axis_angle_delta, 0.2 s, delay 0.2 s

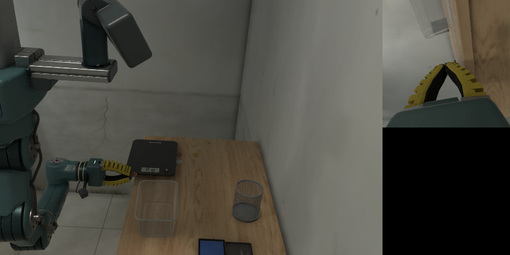R 188 335 42, 100 3 -1, -1 0 -100, 0. Base. Camera 386 -644 775, -1 87 -49, 100 4 5

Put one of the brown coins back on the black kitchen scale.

position: 0.1 0.2 0.2; rotation: -0.17 0.98 -0.07 0.6
